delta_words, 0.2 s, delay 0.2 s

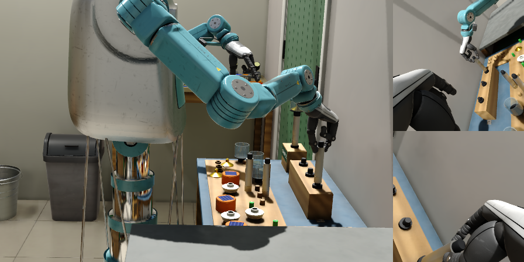R 354 454 1566, 0 100 0, 91 0 41, 9, tips 16 29 124, 16 60 125, 7 45 62. L 169 341 1949, 17 97 -20, -62 26 74, 72, tips 15 12 123, 15 -105 124, 6 -44 74. Base. Camera 1404, 1 26 97, 100 -3 0

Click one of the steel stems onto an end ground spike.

R left 1 down 11 close 9t503527490i504475489m500500501 L right 0t500500500i500500501m500500500
